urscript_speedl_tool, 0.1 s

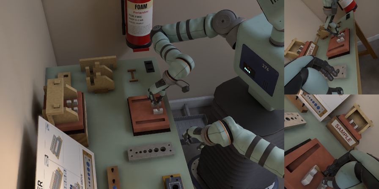R 66 1018 910, 0 100 1, -99 0 -16, 0, tips 13 32 104, 20 44 106, 6 45 106. L 189 959 656, 0 100 0, 76 0 -65, 23, tips 12 -21 104, 20 -57 105, 6 -58 105. Base. Camera 1931, 1 73 68, 100 -1 0

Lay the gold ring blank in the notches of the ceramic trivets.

speedl(in_tool([0.017, -0.006, 0.025, 0.00, 0.00, 0.00]), a=5) # right
rq_move(255) # right
set_thumb([0.000, 0.000, 0.000]) # right
set_index([0.000, 0.000, 0.000]) # right
set_middle([0.000, 0.000, 0.000]) # right
speedl(in_tool([0.000, 0.000, 0.000, 0.00, 0.00, 0.00]), a=5) # left
rq_move(182) # left
set_thumb([0.000, 0.000, 0.000]) # left
set_index([0.000, 0.000, 0.000]) # left
set_middle([0.000, 0.000, 0.000]) # left
set_base([0.000, 0.000, 0.00])
